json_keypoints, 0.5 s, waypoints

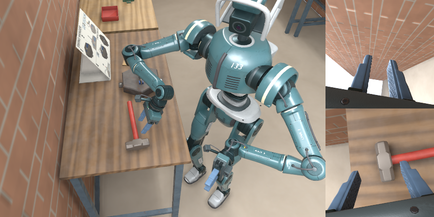R 459 -136 171, 43 -22 -87, -46 -89 0, 64. L 460 263 188, 97 23 0, -1 5 -100, 26. Base. Camera 892 501 1138, -44 -50 -75, -75 66 0
{"right": {"points": [407.0, -108.7, 276.1, 478.4, -98.6, 171.5, 439.6, -172.8, 171.3]}, "left": {"points": [343.3, 234.6, 187.6, 459.8, 263.7, 165.0, 460.2, 261.5, 210.7]}, "base": [0.0, 0.0, 0.000]}

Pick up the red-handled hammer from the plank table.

{"right": {"points": [391.9, -102.9, 222.2, 481.3, -103.4, 131.8, 441.8, -177.1, 131.9]}, "left": {"points": [343.3, 234.5, 187.4, 459.7, 263.9, 165.0, 460.1, 261.7, 210.7]}}
